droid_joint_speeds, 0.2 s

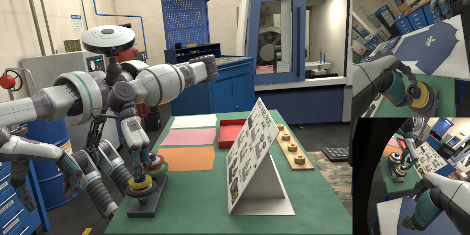R joints -11 94 54 80 127 -92 -74, 582 -656 225, 0 -1 -100, 32 95 -1, 58, tips 21 18 154, 30 97 155, 6 97 155. L joints 129 -4 -92 101 61 -82 85, 573 -356 145, -1 0 -100, -92 40 1, 11, tips 6 -34 154, 38 -76 155, 9 -56 87. Torso joints 384. Base. Camera 1184 -946 546, -57 77 -28, 82 57 -11

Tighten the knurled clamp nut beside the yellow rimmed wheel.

[0.00, 0.00, 0.00, 0.00, 0.00, 0.00, 0.00, 0.51, 0.000, 0.000, 0.000, 0.000, 0.000, 0.000, 0.000, 0.000, 0.000, 0.00, 0.00, 0.00, 0.00, 0.00, 0.00, 0.00, 0.98, -0.034, 0.052, 0.006, 0.028, -0.044, 0.016, 0.000, 0.000, 0.000, 0.000, 0.000, 0.000, 0.00]
